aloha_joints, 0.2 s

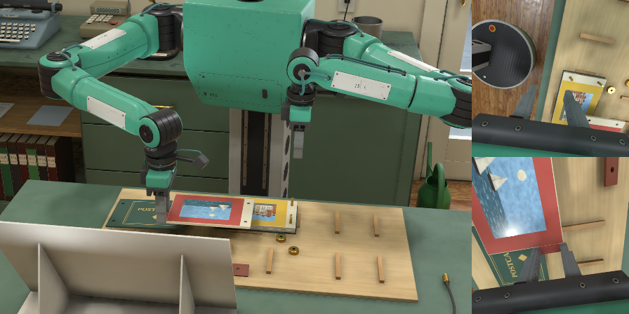R joints 87 18 -91 83 -93 88 -36, 637 -30 72, 0 0 -100, 98 19 0, 31. L joints 82 57 -72 138 96 -101 2, 381 218 151, 0 0 -100, 98 18 0, 44. Torso joints 596. Base. Camera 1910 500 915, -86 -24 -45, -28 96 2
[1.437, 0.986, -1.257, 2.417, 1.671, -1.763, 0.042, 0.40, 1.523, 0.318, -1.585, 1.447, -1.619, 1.533, -0.631, 0.28, 0.596, 0.000, 0.000, 0.000]

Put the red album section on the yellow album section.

[1.437, 0.986, -1.257, 2.417, 1.671, -1.763, 0.042, 0.40, 1.518, 0.277, -1.585, 1.520, -1.618, 1.540, -0.509, 0.00, 0.596, 0.000, 0.000, 0.000]
